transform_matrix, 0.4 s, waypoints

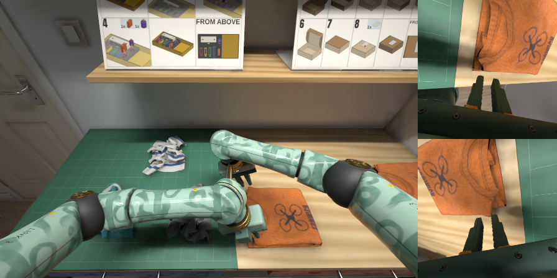R 494 -126 868, 0 -42 -91, -1 91 -42, 16. L 323 -119 868, -1 -43 -90, 1 -90 43, 16. Base. Head 0 43. Camera 140 5 1408, 73 0 -68, 0 -100 0
right matrix: -1.000 -0.006 -0.005 0.494 -0.004 0.906 -0.424 -0.126 0.007 -0.424 -0.906 0.868; gripper: 0.016
left matrix: 1.000 0.008 -0.011 0.323 0.002 -0.904 -0.428 -0.119 -0.013 0.428 -0.904 0.868; gripper: 0.016
base: 0.000 0.000 0.000
head: 0.002 0.750

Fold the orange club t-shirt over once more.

right matrix: -1.000 -0.006 -0.005 0.494 -0.004 0.907 -0.420 -0.130 0.007 -0.420 -0.907 0.867
left matrix: 1.000 0.008 -0.011 0.322 0.002 -0.906 -0.424 -0.123 -0.013 0.424 -0.906 0.866
base: 0.002 -0.050 0.001
head: 0.006 0.763
